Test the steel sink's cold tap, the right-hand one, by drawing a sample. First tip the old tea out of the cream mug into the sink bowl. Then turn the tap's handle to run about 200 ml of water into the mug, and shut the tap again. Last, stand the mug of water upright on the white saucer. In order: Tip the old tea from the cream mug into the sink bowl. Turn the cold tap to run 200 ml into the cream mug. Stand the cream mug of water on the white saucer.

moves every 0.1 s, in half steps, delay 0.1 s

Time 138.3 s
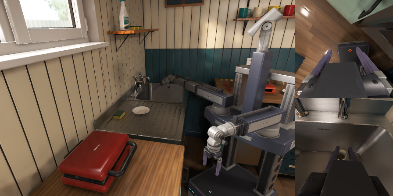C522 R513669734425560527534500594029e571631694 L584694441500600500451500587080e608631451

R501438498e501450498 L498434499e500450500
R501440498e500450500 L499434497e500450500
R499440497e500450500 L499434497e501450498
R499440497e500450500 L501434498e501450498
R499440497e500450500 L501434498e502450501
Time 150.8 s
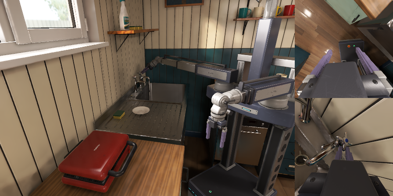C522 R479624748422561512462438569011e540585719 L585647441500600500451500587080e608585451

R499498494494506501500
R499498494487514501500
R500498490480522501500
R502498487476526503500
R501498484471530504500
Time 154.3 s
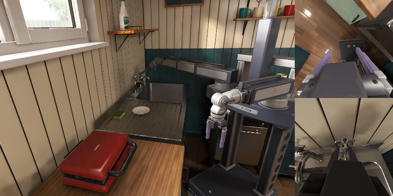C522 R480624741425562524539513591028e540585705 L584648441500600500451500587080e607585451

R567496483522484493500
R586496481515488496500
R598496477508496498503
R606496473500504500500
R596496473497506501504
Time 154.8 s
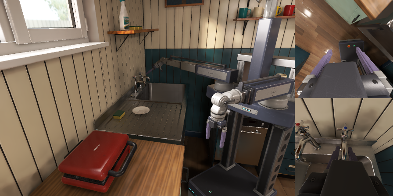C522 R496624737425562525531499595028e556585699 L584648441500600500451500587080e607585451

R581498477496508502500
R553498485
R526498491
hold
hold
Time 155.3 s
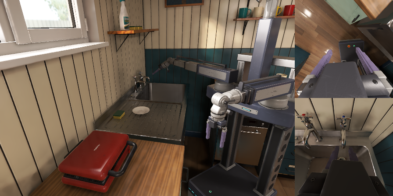C522 R513624732426562527535501594032e570585693 L584648441500600500451500587080e607585451

hold
R499498497500500500500
hold
hold
hold
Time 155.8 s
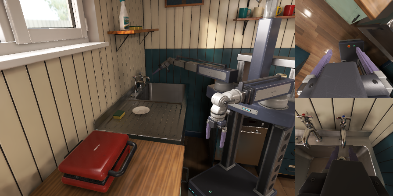C522 R513624733426562527535501594032e570585693 L584648441500600500451500587080e607585451

R502496497
R501496496
hold
hold
hold
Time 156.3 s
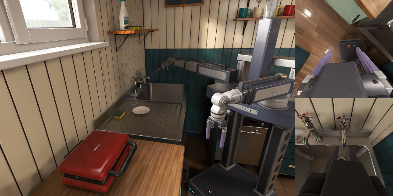C522 R513624732426562527535501594032e570585693 L584648441500600500451500587080e607585451

hold
R501502496 L501504498
R501510496e500512500 L501512498e501512498
R499520497e500524500 L501522498e501524498
R501528498e500532500 L499532497e501532498
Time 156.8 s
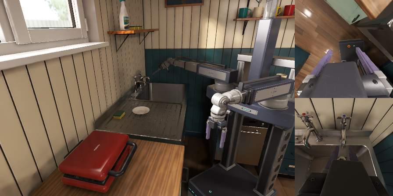C522 R513625732426562527535501594032e570586693 L585648441500600500451500587080e608586451

R501538498e500542500 L499542497e500542500
R501548498e499548502 L499550497e500548500
R499556497e496550502 L501558498e500550500
R499560497e493550503 L501564498e500550500
R499558497e496550502 L499562497e500550500
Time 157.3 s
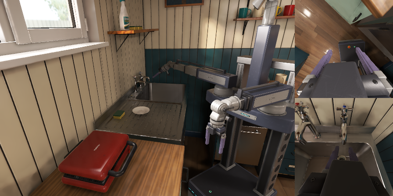C522 R513635732426562527535501594032e570596693 L585658441500600500451500587080e608596451

R501556498501500503500e496550502 L499564497e500550500
R501554498e499550502 L499562497e500550500
R501552498e500550500 L501562498e500550500
R501556498e497550501 L501566498e500550500
R499556497e497550501 L501564498e500550500
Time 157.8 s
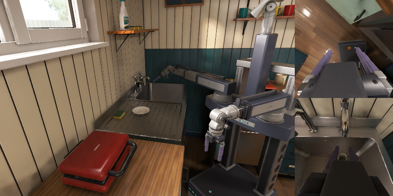C522 R513648732427563526535502594032e570608693 L584671441500600500451500587080e607608451

R499556497e497550501 L499566497e500550500
R499554497e500550500 L499564497e500550500
R501554498e500550500 L499564497e500550500
R501554498e500550500 L501564498e500550500
R501552498e500550500 L501564498e500550500
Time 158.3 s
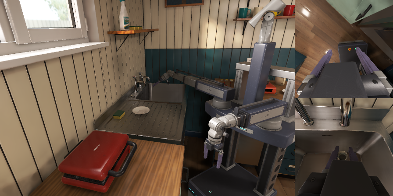C522 R512661732427563526535502594032e569621693 L584683441500600500451500587080e607621451

R499552497e500550500 L501564498e500550500
R499552497e500550500 L498562499e500550500
R501554498e500550500 L498564499e500550500
R501554498e500550500 L501564498e500550500
R501554498e500550500 L501562498e503550499
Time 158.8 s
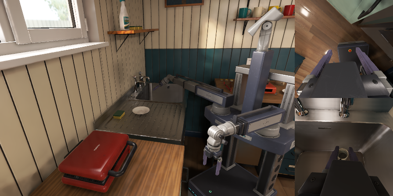C522 R512673732427563526535502594032e570633693 L584696441500600500451500587080e607633451

R499552497e498550499 L501562498e501550498
R499552497e500550500 L499562497e500550500
R499552497e500550500 L499562497e500550500
R501550498e500550500 L501560498e500550500
R501544498e503550499 L501554498e500550500
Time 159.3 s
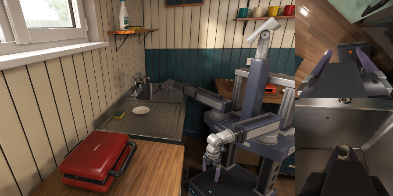C522 R512685732427563526535502594032e570646693 L584708441500600500451500587080e608646451

R501536498e504544498 L500544500e500544500
R501524498e503532499 L498530499e500532500
R501512498e500516500 L498514499e500516500
L501504498
hold
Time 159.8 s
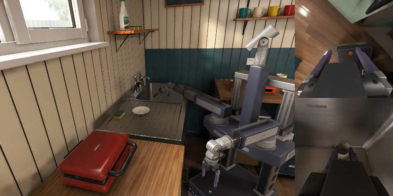C522 R513694732426562527535502594032e570655693 L584717441500600500451500587080e607655451

R499496497
hold
hold
R497506501501494496500
R492516502501486488500
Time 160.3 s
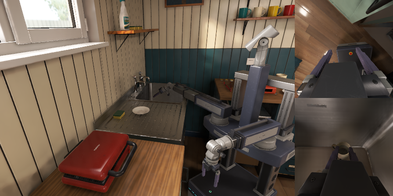C522 R513694732426562526535502594032e570655693 L585717441500600500451500587080e608655451

R485528497498478482500
R479536488496474478500
R476540482495472472500
R476540479496470471500
R476538479496470471500
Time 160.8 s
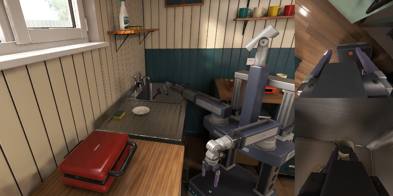C522 R509701731433573513519500598032e563655700 L585717441500600500451500587080e608655451

R479536481499470470500
R480534484500472468500
R481532485500476468500
R487530491501484467500
R495528494502490465500
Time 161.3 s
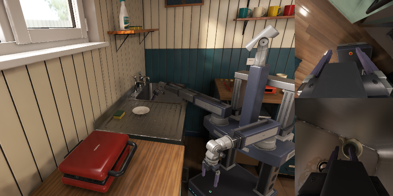C522 R504710727452588498495500600032e547655707 L585717441500600500451500587080e608655451

R499524497505496465500
R499520497504500466500
R499514497503500471500
R500508500501500477500
R502502501502500487500
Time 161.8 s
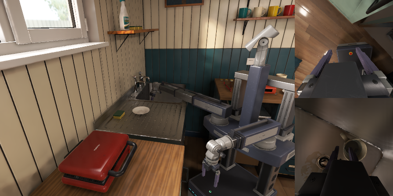C522 R503716726477597498491500600032e532655707 L585718441500600500451500587080e608655451

hold
hold
R499496497500500500468
hold
hold
